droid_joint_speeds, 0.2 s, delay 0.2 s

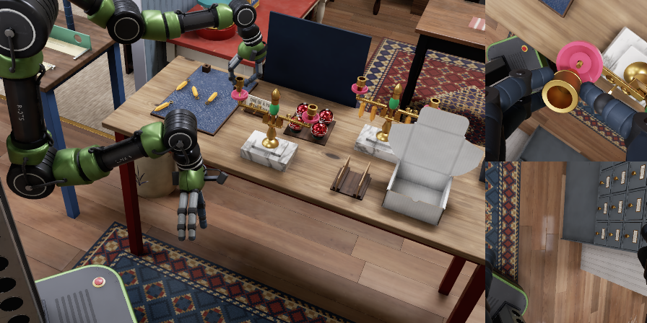R joints 21 -13 128 0 -103 100, 344 -413 287, -17 -61 -77, -51 -62 60, 126, tips 0 -75 146, 12 74 147, -12 74 147. L joints -7 42 53 8 -71 163, 710 138 271, -25 9 -96, 89 -38 -27, 22, tips 0 20 145, 12 -19 146, -12 -20 146. Torso joints 800. Base. Camera 53 -1187 1221, 35 67 -66, 91 -42 5

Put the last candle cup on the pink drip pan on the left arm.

[0.00, 0.00, 0.00, 0.00, 0.00, 0.00, 0.00, 0.000, 0.000, 0.000, 0.000, 0.000, 0.000, 0.000, 0.000, 0.000, 0.00, 0.01, -0.12, 0.01, 0.10, -0.02, 0.94, 0.000, 0.000, 0.000, 0.000, 0.000, 0.000, 0.000, 0.000, 0.000, 0.000, 0.000, 0.000, 0.00]
